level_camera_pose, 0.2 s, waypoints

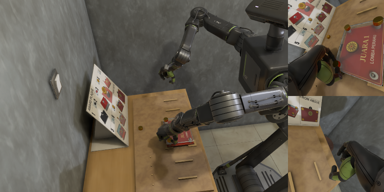R 35 862 1277, -1 100 0, -68 -1 73, 21, tips 17 22 106, 17 72 108, 7 43 74, -10 41 65, -21 39 60. L 11 949 895, -1 100 -2, 71 -1 -70, 9, tips 19 -30 106, 18 -63 108, 6 -45 63, -10 -43 56, -22 -41 51. Base. Camera 992, -7 59 80, 99 11 0
R509716569499600500432499573021t500500500i500500500m500500500r500500500l500500500 L503737474499600498571499430009t500500500i500500500m500500500r500500500l500500500 B500500500

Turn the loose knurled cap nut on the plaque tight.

Rm500500499 L503737474500600500578500437012t500503501i500497500r500501500l501500501
